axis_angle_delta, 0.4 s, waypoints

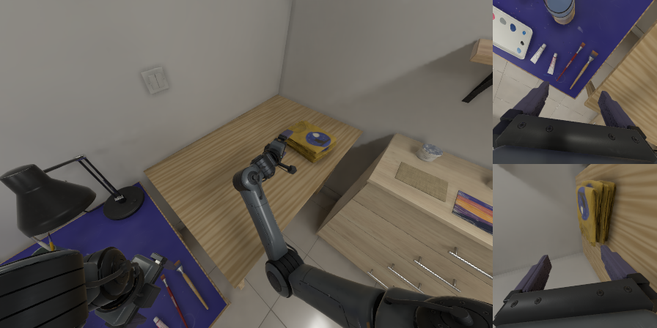R 594 -445 196, 42 -88 -22, -10 20 -97, 94. L 354 137 190, 0 0 -100, 63 -78 0, 94. Base. Head -30 50. Camera 227 -39 677, 56 -32 -77, -50 -87 0

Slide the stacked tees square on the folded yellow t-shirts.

right position: -0.6 0.8 1.1; rotation: 0.63 0.19 0.76 1.9
left position: 0.0 0.0 0.0
base: 0.0 0.0 0.0
